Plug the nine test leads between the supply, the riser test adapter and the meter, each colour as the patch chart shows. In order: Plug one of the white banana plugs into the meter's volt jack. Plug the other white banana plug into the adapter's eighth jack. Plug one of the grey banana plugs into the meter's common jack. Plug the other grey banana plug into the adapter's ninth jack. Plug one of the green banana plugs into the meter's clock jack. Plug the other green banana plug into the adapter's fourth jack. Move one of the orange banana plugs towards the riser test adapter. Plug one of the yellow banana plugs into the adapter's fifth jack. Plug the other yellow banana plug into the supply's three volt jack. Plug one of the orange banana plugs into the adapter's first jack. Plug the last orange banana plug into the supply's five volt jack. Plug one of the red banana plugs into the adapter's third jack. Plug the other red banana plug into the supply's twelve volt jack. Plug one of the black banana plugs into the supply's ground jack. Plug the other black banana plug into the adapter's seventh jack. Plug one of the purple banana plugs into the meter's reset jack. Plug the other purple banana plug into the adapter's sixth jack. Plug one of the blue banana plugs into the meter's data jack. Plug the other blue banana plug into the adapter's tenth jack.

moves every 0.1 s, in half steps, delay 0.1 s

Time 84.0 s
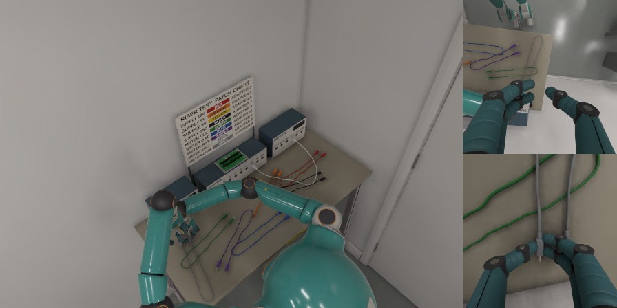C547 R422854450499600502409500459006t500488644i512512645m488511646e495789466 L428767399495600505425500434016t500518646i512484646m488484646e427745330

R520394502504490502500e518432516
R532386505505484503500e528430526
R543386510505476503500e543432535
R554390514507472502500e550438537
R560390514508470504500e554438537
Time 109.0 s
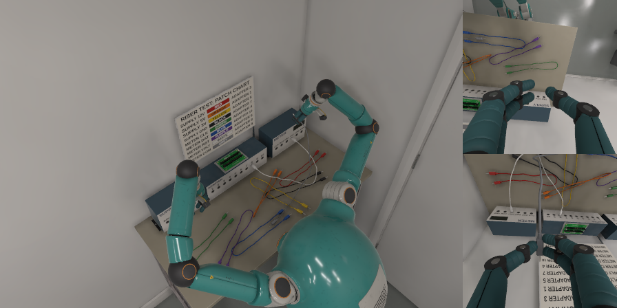C547 R552763536468590531431500428006t500488645i512512645m488511646e621766518 L445767427495600505425500434016t500518646i512484646m488484646e443745359

R512520516496504495500t500522488i500478489m500479489
R519542528492504493500
R531574549489504489500e533524484
R539598563487506487500e542528480
R545614571486508485500
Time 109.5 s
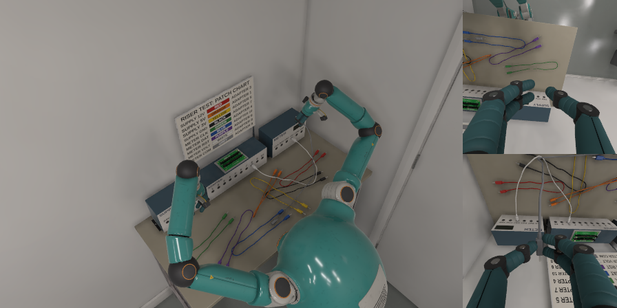C547 R559779546477594524427500431006t500488645i512511645m488511646e627772515 L445767427495600505425500434016t500518646i512484646m488484646e443745359

R543610565487506487500
R540604560489506489500
R540606560489506489500
R540606560487506490500
R536606563487506490500
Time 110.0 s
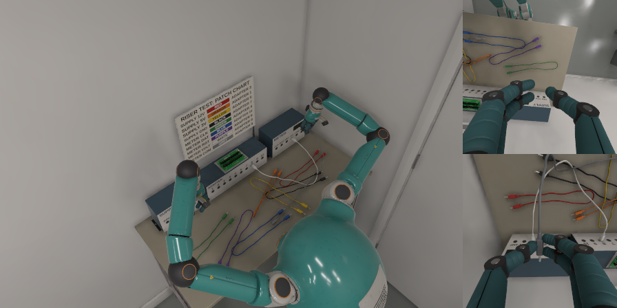C547 R571809563489599512424499436006t500488645i512511645m488511646e633775512 L445767427495600505425500434016t500518646i512484646m488484646e443745359

R534606563489506489500
R520604561490504490500
R503598559491504492500
R486584554495502494500
R476566544498500497500
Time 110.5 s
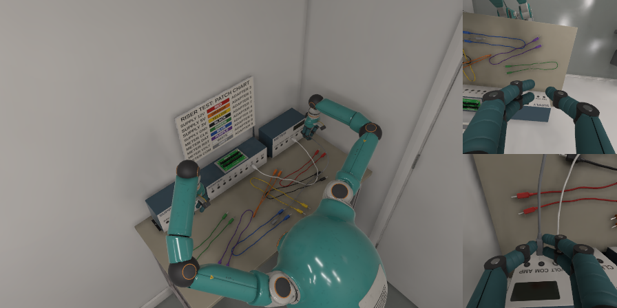C547 R575836579498600502421500439006t500488645i512511645m488511646e622773519 L445767427495600505425500434016t500518646i512484646m488484646e443745359

R473544531
R479528522
R487516513
hold
hold
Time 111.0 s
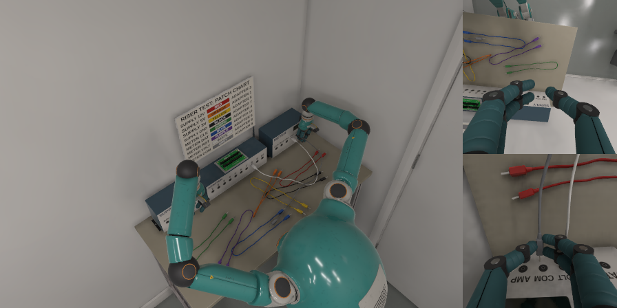C547 R571844585498600502421500438006t500488645i512511645m488511646e615774523 L445767427495600505425500434016t500518646i512484646m488484646e443745359

R500500500
R496502501501496502500
R492502499504492502500
R493502501504494502500
hold
R495500507
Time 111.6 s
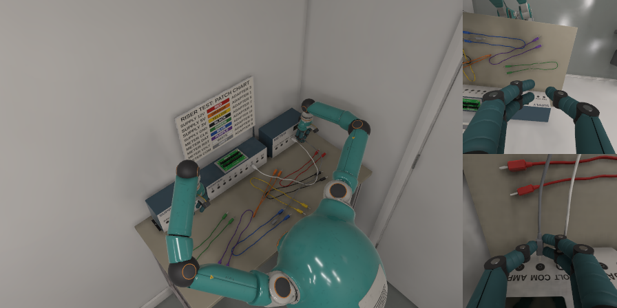C547 R570844585497600504423500436006t500488645i512511645m488511646e616774523 L445767427495600505425500434016t500518646i512484646m488484646e443745359

R489500511
R488500514
R491500512
R491500512
R490500510
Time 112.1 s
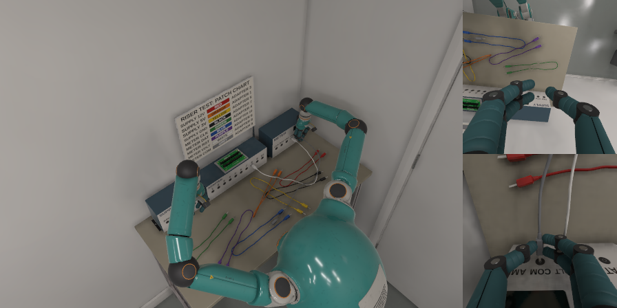C547 R568844588497600504423500436006t500488645i512511645m488511646e611774525 L445767427495600505425500434016t500518646i512484646m488484646e443745359

R490498513e478492507
R487498515e478494507
R486498518501498502500
R486500518
R482498519500500500500
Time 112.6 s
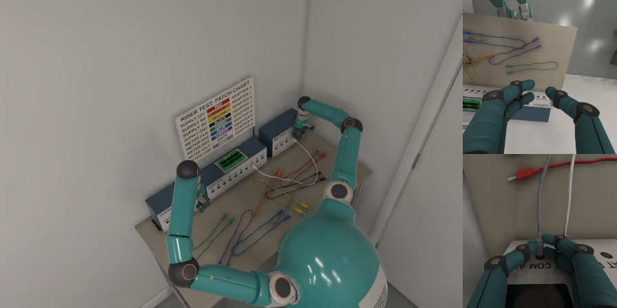C547 R566844590497600503424500435006t500488644i512511645m488511646e607773527 L445767427495600505425500434016t500518646i512484646m488484646e443745359

R480500520500504500500t500525485i500481491m500480490
R485500517504502502500
R487500515507498505500
hold
hold
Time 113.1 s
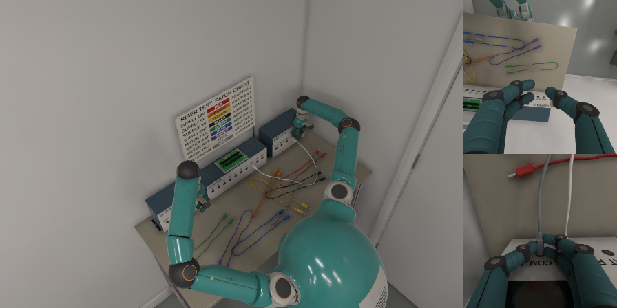C547 R566844591497600503424500435006t500489644i512512646m488511646e606774527 L445767427495600506425500434016t500518646i512484646m488484646e443745359

R490500510
R495500504
R497500500
R497500500500502500500
hold
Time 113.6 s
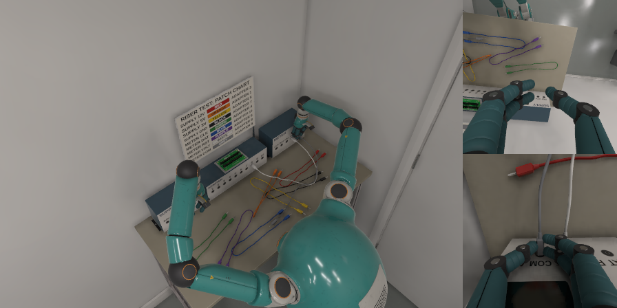C547 R566845591497600504424500435006t500489644i512512646m488511646e607773527 L445767427495600505425500434016t500518646i512484646m488484646e443745359

hold
Rt500519490i500485493m500485493 L516500485500494500500
Rt500507497i500495498m500495498 L537500469500486500500
Rt500499500i500501500m500501500 L546500459500482500500
R499496498t500498500i500502500m500502500 L548500457499480498500
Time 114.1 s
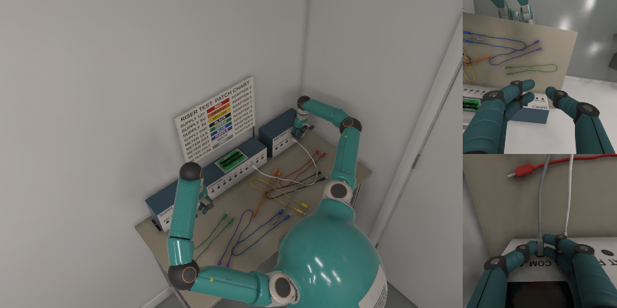C547 R566844591497600503423500436007t500488644i512513646m488512646e607773527 L450767423494600505430500429016t500518646i512484646m488484646e444745354

R503474495 L543500464499482498500
R510450484500498500500 L533500471500488500500
R514444459500492500500t500499500m500502500 L518500484500494500500
R509450434500484500500t500498500i500501500 L505500493499498498500
R488470420500472500500t500497501i500502501m500502501
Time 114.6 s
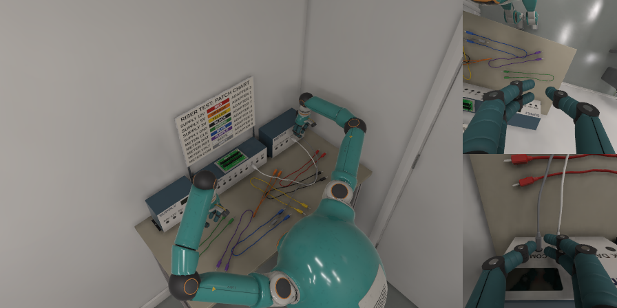C547 R567834584496600504426500432011t500486644i512514646m488514646e617772522 L458767415494600505439500421016t500518646i512484646m488484646e445744349

R467488412499460498500
R455498410499456498500t500498501
R453500410499456498500m500501500
R454500409499454498500
R453500407497454500500
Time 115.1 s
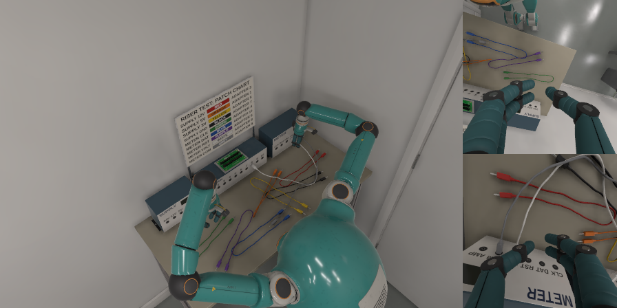C547 R557832560496600503457501410016t500483645i512516647m488516647e623773519 L458767415495600504439500421016t500518646i512484646m488484646e444744349

R451500409497454500500
R450500410497454500500
R453502410499454498500
R453502410500456500500
R453500410498456501500
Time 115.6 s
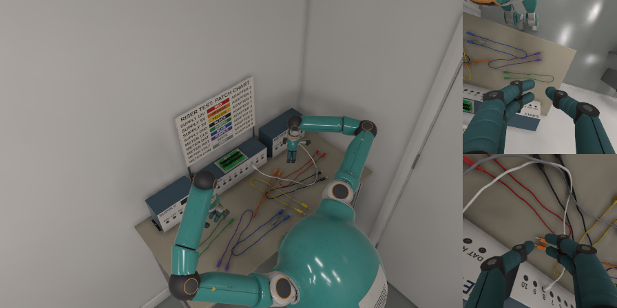C547 R544832535497600501499501400016t500483645i512516647m488517647e619771521 L458767415495600504439500421016t500518646i512484646m488484646e444744349

R451500409497454500500
R451500409499454498500e448478518
R453500410500454500500e441474516 L500500500
R453498410500454500500e435472515
R453502407499456498500e424470514
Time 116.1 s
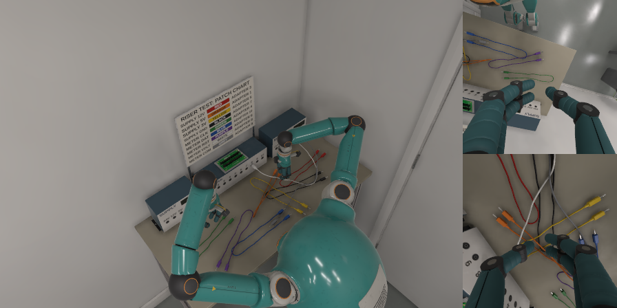C547 R531832510497600499542500409016t500483645i512516647m488517647e604766525 L458767415495600504439500421016t500518646i512484646m488484646e445744349

R451500409498456501500
R453500410500456500500
R456500415500458500500
R458500421498460501500
R465500436498468501500
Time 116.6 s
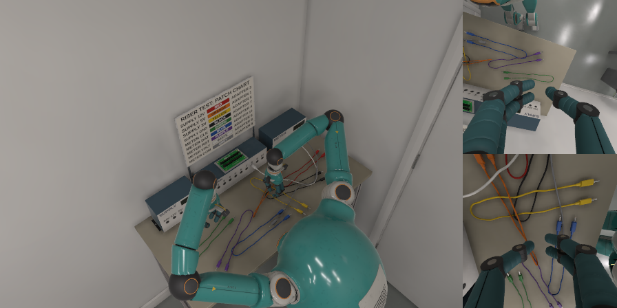C547 R519832486498600499575500433016t500483645i512516647m488517647e579759526 L458767415495600504439500421016t500518646i512484646m488484646e445744349

R475500451500476500500e443484489
R487500474499486498500
hold
hold
hold
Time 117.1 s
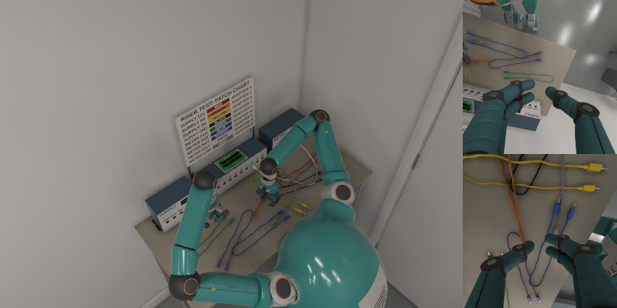C547 R514832477499600498584499446016t500483645i512516647m488517647e571757525 L458767415495600504439500421016t500518646i512484646m488484646e445744349

hold
B500504493
B500512482
B499520470
B499526461
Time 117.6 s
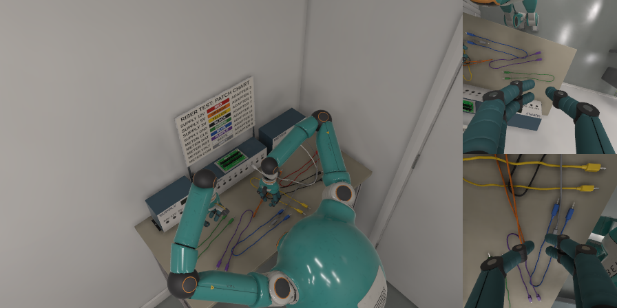C547 R516832477499600497582499443016t500483645i512516647m488517647e575757520 L458767417495600504436500423016t500518646i512484646m488484646e440744351

B499530455
B500531453
B500530454
B500526459
B499520468
